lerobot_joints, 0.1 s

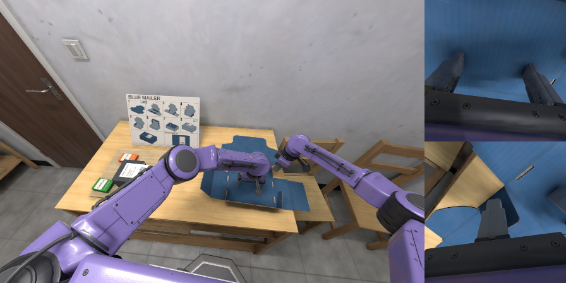R joints 74 40 87 70 -69 -79 -8, 593 -243 56, 4 14 -99, -86 51 4, 0. L joints 85 -18 50 50 -53 -66 84, 506 -112 16, 8 0 -100, -1 100 0, 94. Torso joints 795. Base. Head 9 48. Camera 124 13 730, 66 10 -74, 16 -99 0
{"right_j1.pos": 73.7, "right_j2.pos": 40.4, "right_j3.pos": 86.9, "right_j4.pos": 70.2, "right_j5.pos": -68.7, "right_j6.pos": -79.4, "right_j7.pos": -7.6, "right_grip.pos": 0, "left_j1.pos": 85.1, "left_j2.pos": -18.3, "left_j3.pos": 49.7, "left_j4.pos": 49.7, "left_j5.pos": -53.2, "left_j6.pos": -66.0, "left_j7.pos": 84.1, "left_grip.pos": 100, "t1.pos": 795.4, "forward.pos": 0.0, "left.pos": 0.0, "turn_left.pos": 0.0, "pan.pos": 9.0, "tilt.pos": 48.1}

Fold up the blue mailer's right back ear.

{"right_j1.pos": 69.9, "right_j2.pos": 36.7, "right_j3.pos": 90.5, "right_j4.pos": 65.4, "right_j5.pos": -67.5, "right_j6.pos": -79.2, "right_j7.pos": -33.2, "right_grip.pos": 0, "left_j1.pos": 83.5, "left_j2.pos": -19.1, "left_j3.pos": 49.1, "left_j4.pos": 47.8, "left_j5.pos": -53.7, "left_j6.pos": -65.6, "left_j7.pos": 83.3, "left_grip.pos": 100, "t1.pos": 794.5, "forward.pos": 0.0, "left.pos": 0.0, "turn_left.pos": 0.0, "pan.pos": 9.0, "tilt.pos": 48.0}
